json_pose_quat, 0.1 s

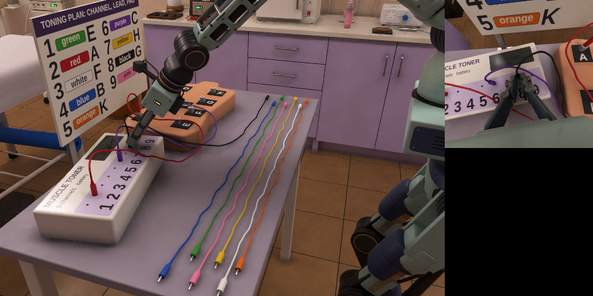R 710 295 100, 56 12 -82, 31 -95 7, 10. Base. Camera 133 965 549, 38 -78 -49, -90 -44 -1
{"arm": {"position": [0.710, 0.295, 0.100], "rotation": [0.015, -0.940, -0.159, -0.301], "gripper": 0.010}, "base": [0.000, 0.000, 0.000]}

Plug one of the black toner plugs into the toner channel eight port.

{"arm": {"rotation": [0.011, -0.940, -0.160, -0.302], "gripper": 0.025}}
